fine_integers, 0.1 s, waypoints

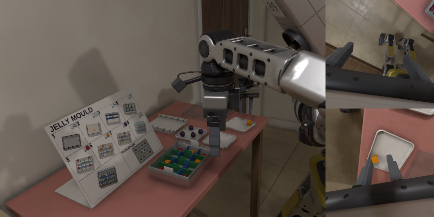R 252 -406 85, 1 1 -100, 99 11 1, 31. L 288 282 315, 0 0 -100, 0 -100 0, 110. Base. Camera 211 890 647, 29 -88 -38, -96 -28 -8
25196,-40585,8545,20922,23407,144,3075,28790,28174,31547,31401,-14,-5,11000,0,0,0

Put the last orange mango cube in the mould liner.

23516,-43009,6420,20617,23715,27,3075,28882,28114,31556,31410,-14,-2,11000,-60,-4,-4
